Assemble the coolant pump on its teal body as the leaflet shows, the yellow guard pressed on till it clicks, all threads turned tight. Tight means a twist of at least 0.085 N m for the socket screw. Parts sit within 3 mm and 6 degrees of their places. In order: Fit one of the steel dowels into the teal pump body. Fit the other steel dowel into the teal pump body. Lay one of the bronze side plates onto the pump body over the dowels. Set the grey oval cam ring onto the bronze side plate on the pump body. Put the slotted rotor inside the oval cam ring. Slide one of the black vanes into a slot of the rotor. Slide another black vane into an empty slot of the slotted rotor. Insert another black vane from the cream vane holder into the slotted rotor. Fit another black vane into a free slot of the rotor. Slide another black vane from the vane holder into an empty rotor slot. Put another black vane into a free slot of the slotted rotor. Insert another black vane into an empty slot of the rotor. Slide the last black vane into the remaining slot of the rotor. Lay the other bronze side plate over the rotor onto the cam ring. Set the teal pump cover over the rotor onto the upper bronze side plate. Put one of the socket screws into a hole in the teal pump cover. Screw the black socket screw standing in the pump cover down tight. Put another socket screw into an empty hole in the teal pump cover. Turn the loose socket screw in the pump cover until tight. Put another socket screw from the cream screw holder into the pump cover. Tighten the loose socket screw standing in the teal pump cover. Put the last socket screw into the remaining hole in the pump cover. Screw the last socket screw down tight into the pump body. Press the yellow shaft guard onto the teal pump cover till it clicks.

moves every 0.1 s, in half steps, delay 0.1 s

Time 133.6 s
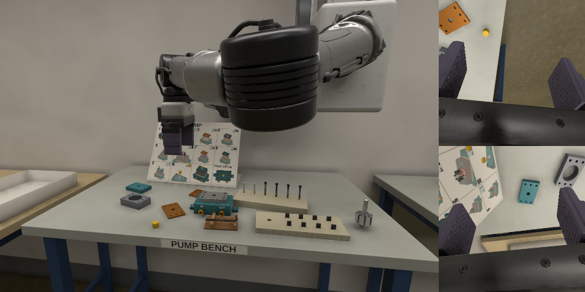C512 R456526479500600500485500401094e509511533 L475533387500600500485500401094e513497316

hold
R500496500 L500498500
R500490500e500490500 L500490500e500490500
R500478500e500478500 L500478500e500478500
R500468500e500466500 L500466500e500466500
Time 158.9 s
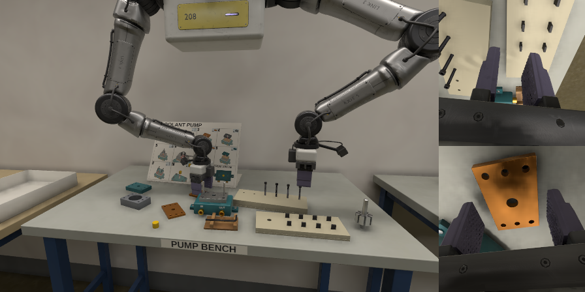C512 R482592463500600500547500588072e410510446 L568567412500600500468500405028e626465397

L610502471500508500500e554438542
L609504473500508500500
L605506472500506500500
L599510472500506500500
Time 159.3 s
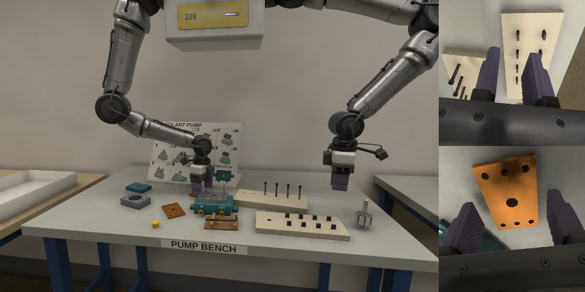C512 R482592463500600500547500588072e410510446 L591568406500600500463500407028e635453404

L579516480500506500500e514482520
L553520486500506500500
L526514496
hold
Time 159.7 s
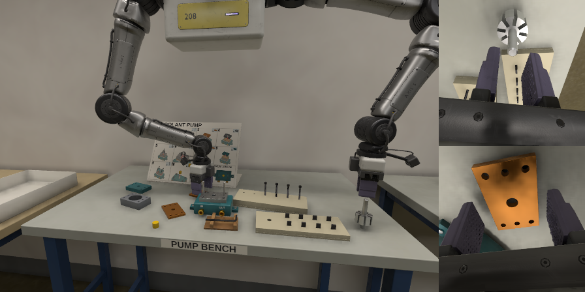C512 R482592463500600500547500588072e410510446 L604571403499600500459500409028e637450406

L500500500
hold
R500502500
R500510500
R500520502
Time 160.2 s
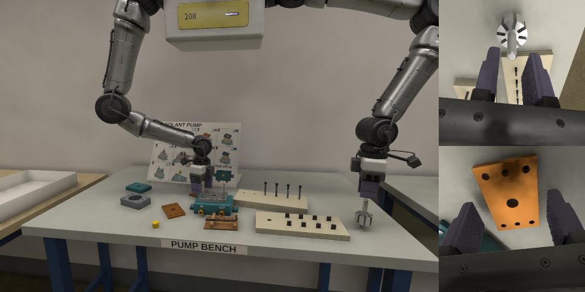C512 R482593463500600500547500588072e410510446 L604571403500600500460500409028e637450406

R500520502
R500516502
R500508500
hold
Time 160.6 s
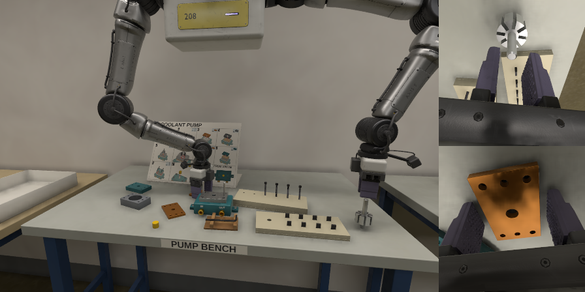C512 R481597463500600500547500588072e412511447 L604571403500600500460500409028e637450406

hold
R500500500500500500460
R500500500500500500460
R500500500500500500460
hold
R500500500500500500460
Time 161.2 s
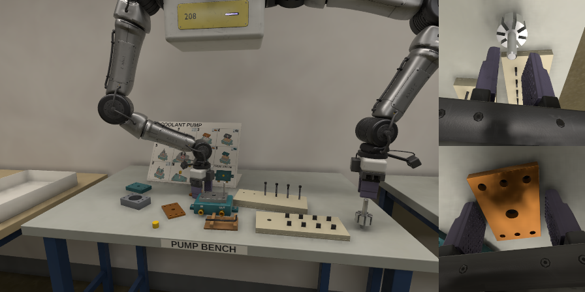C512 R482597463500600500547500588060e412511447 L604571403500600500460500409028e637450406

R500500500500500500460
R500500500500500500490
R500500500500500500490
R500500500500500500490
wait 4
R500490500
R500478498
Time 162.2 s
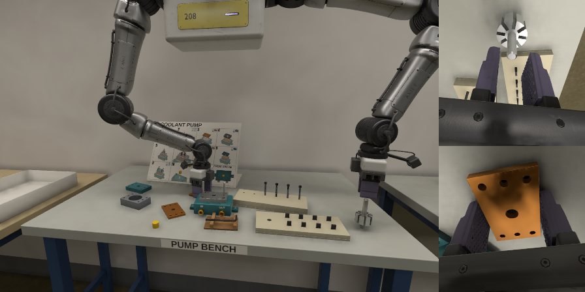C512 R481596463500600500547500588058e411511447 L604571403500600500460500409028e637450406

R504456491500492500500
R509434480500484500500e486494466
R518422459500482500500
R525422440500482500500
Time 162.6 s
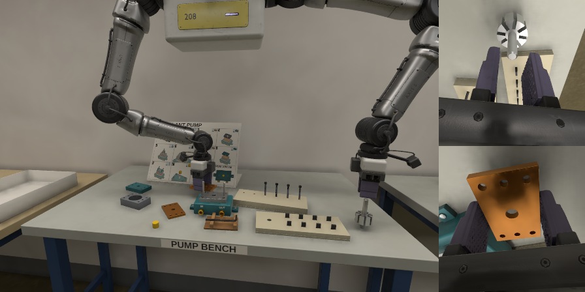C512 R483584458500600500538500592058e408509441 L604571403499600500460500409028e637450406

R529426429500482500500
R533432422500482500500
R534442420500482500500e523488429
R533456422500482500500
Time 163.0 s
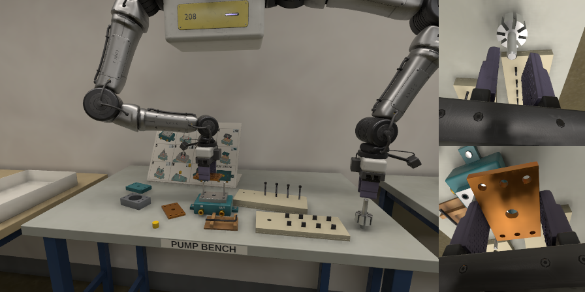C512 R490569442500600500525500597058e411507427 L604571403500600500460500409028e637450406

R525488440500482500500
R515516464500484500500
R506518485500490500500
hold
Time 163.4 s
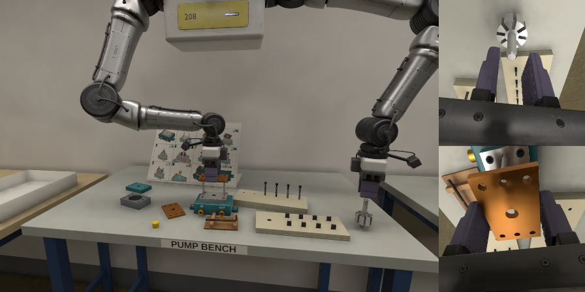C512 R494570433500600500514500599058e415506420 L604571403500600500460500409028e637450406

hold
hold
R500502500
R500506502498500500500
R500508502
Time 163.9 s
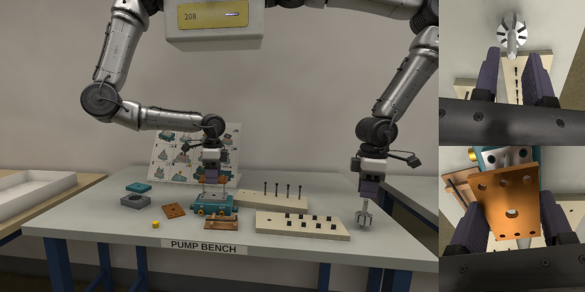C512 R494570433500600500514500599058e415506420 L604571403500600500460500409028e637450406

R500510500
R500518498
R502528500
R500536502
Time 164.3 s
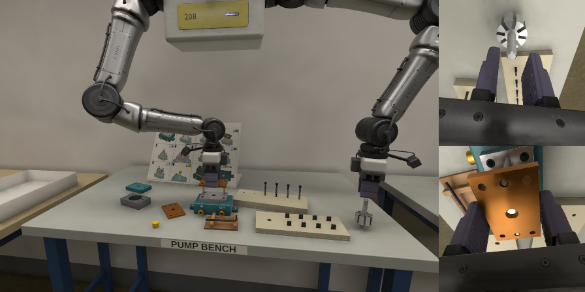C512 R494575433500600499514501599058e416506421 L604571403500600500460500409028e637450406

R500536502
R498530500
R500522498
R500512498
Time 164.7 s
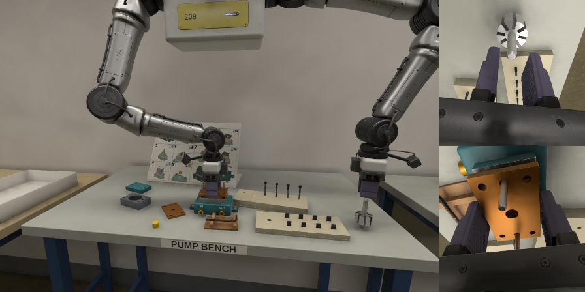C512 R494582433500600499514500599058e417507423 L604571403500600500460500409028e637450406

R500506500
hold
hold
hold
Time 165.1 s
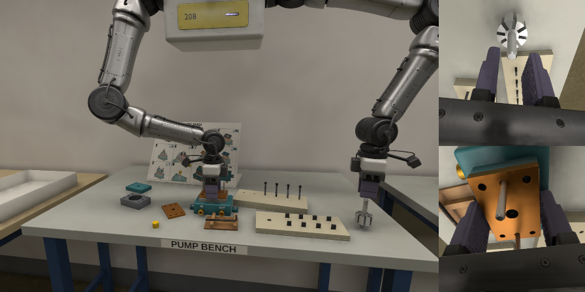C512 R494583433500600499514500599058e418508423 L604571403500600500460500409028e637450406

hold
R500502500500500500514
hold
hold
R500500500
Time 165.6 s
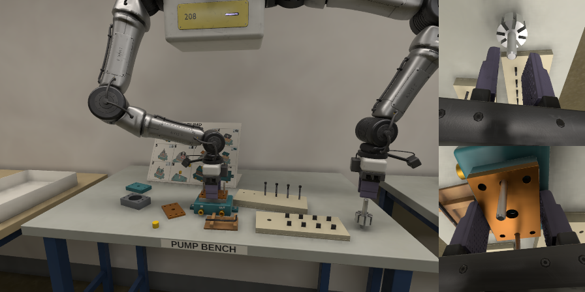C512 R494583433500600500514500599063e418508423 L604571403500600500460500409028e637450406

hold
R500500500
hold
hold
R500488500e498496491
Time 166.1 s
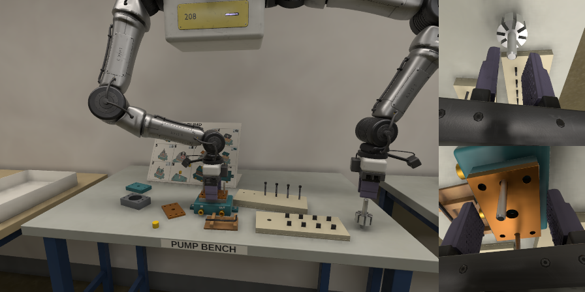C512 R494583433500600499514500599072e418508423 L604571403500600500460500409028e637450406

R500476500
R500466498
R494464501
R462470505500506500500
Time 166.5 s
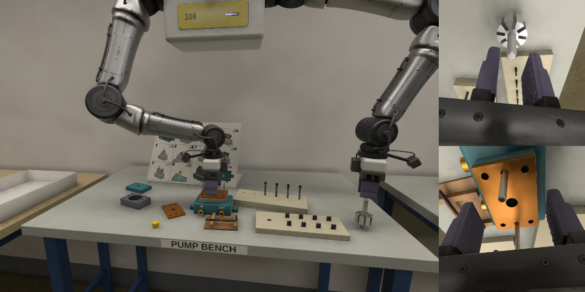C512 R493577433501600499514500599072e416507421 L604571403500600500460500409028e637450406

R428482510500512500500
R402496516502512500500e411474518
R393508518500512500500e409468521
R392516515500514500500e409464528
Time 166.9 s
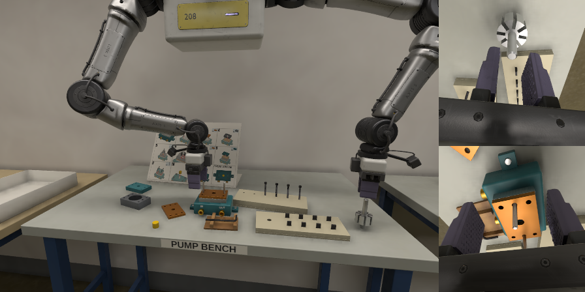C512 R475575436501600500523500597072e398501425 L604571403500600500460500409028e637450406

R391518517500512500500e414462533
R391520517500512500500e420458532
R391520517500512500500
R392518515500512500500
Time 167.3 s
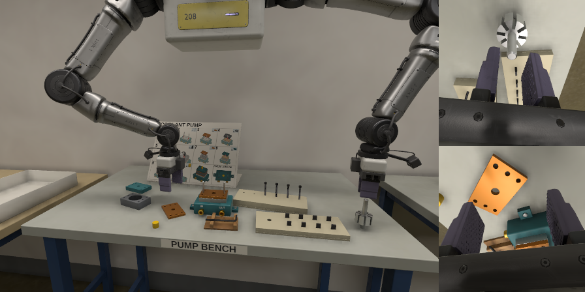C512 R451579440501600500532500595072e380492432 L604571403500600500460500409028e637450406

R392518515500514500500
R393522516500514500500
R402526516500512502500e457460525
R425528513500512502500
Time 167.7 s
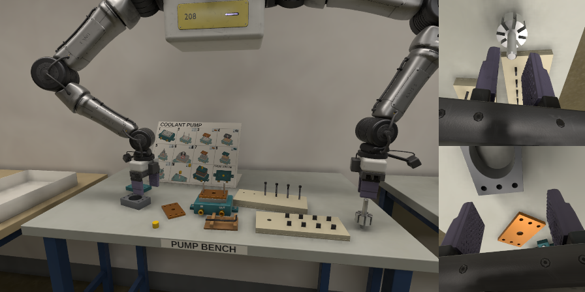C512 R428584443500600500541500591072e368483440 L603571403499600500460500409028e637450406

R451528507500512500500
R477518503
R492506500
hold
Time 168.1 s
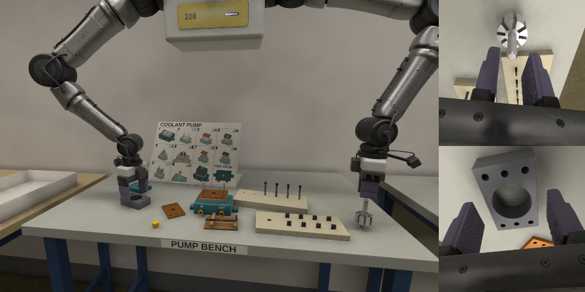C512 R422588444500600500546500589072e367481442 L604571403500600500460500409028e637450406

hold
R502522500
R502542500
R504538501500502500500
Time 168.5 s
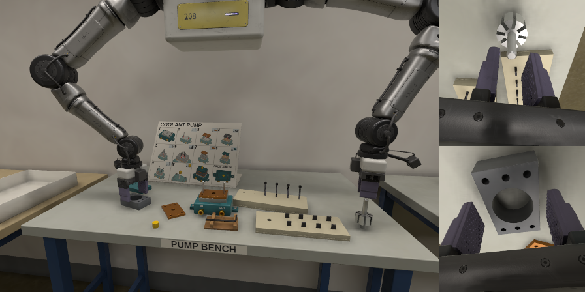C512 R422592444500600500546500589072e369484442 L604571403500600500460500409028e637450406

R500520500
R498508500
hold
hold
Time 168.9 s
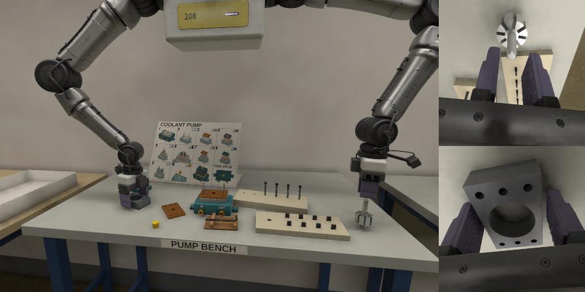C512 R422595444500600500547500588072e371485442 L604571403500600500460500409028e637450406

R500500500500500500460
R500500500500500500460
R500500500500500500460
R500498500500500500460
R500498500500500500460
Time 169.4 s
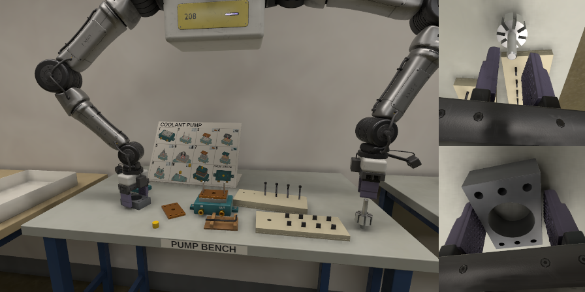C512 R422595444500600500547500589058e371485442 L604571403500600500460500409028e637450406

R500500500500500500490
R500500500500500500490
R500500500500500500490
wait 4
R500490500
R504478499500498500500
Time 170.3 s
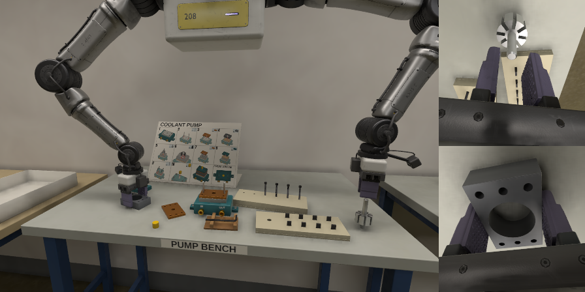C512 R422595444500600500547500589058e370485442 L604571403500600500460500409028e637450406

R523462497500494500500
R545448492500492500500
R571446488500490500500e512508474
R588450486500488500500e528522468
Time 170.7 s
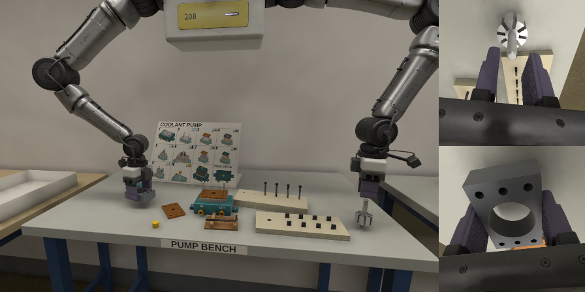C512 R431585443500600500542500591058e370485439 L604571403500600500460500409028e637450406

R598454484500488500500e538532468
R600454487500490498500e546536470
R598456484500490498500e553536467
R596458484500488500500
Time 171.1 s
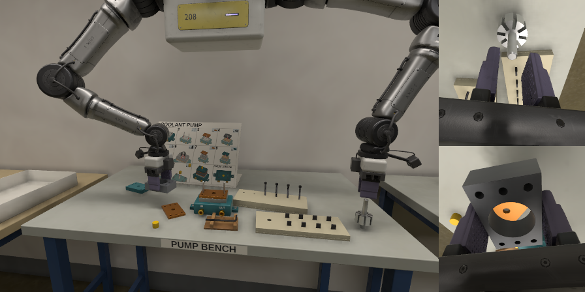C512 R452576440500600500534500594058e380492432 L604571403500600500460500409028e637450406

R598458484500488500500
R598458486500490500500
R598458486500490500500e576534465
R598460484500488500500e583530464
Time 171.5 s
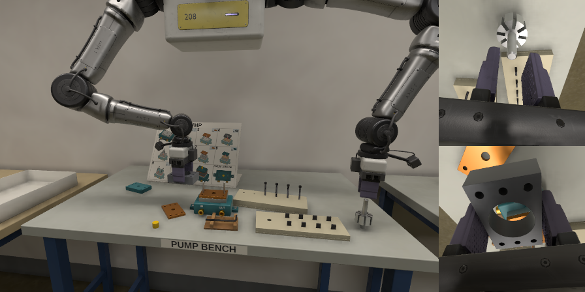C512 R473568436500600500526500597058e395500425 L604571403500600500460500409028e637450406

R598470484500488498500e588528467
R592484485500490498500e584524475
R568506490500490500500e568518483
R538522495500490500500e543510492
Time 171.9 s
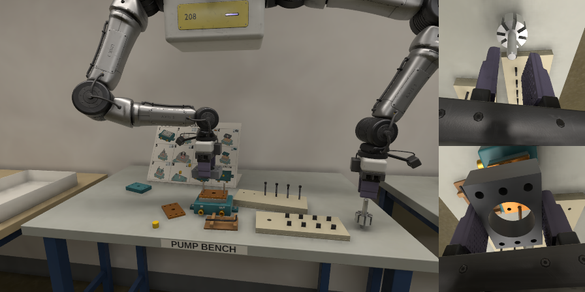C512 R492565433500600500518500598058e412505420 L604571403500600500460500409028e637450406

R513518497
hold
R500496500500498500500
hold
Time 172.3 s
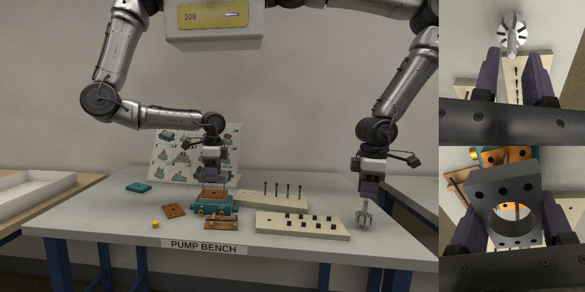C512 R494568433500600500515500599058e415506419 L604571403500600500460500409028e637450406

hold
R500500500498500500500
R500504500
R500506500
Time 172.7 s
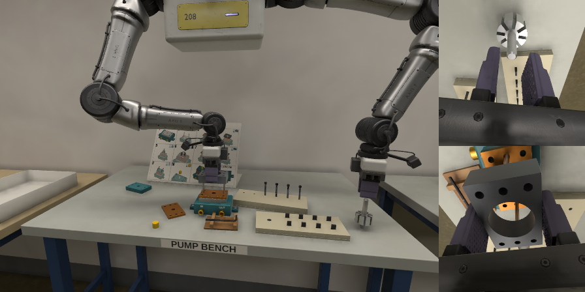C512 R494569433500600499514501599058e415506420 L604571403500600500460500409028e637450406

R500508500
R502514500
R501522502
R500526500
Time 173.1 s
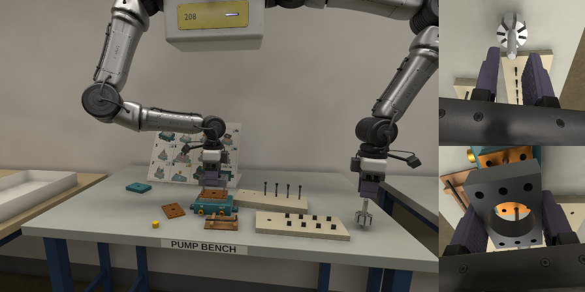C512 R494573433500600499514501599058e416506421 L604571403500600500460500409028e637450406

R498526500
R498522500
R500516500
R500508500
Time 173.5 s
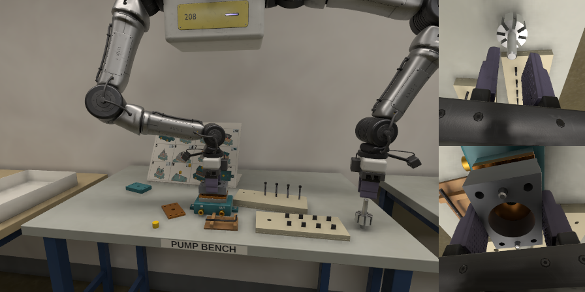C512 R494579433500600499514501599058e417507422 L604571403500600500460500409028e637450406

R500502500
R500500500
hold
hold
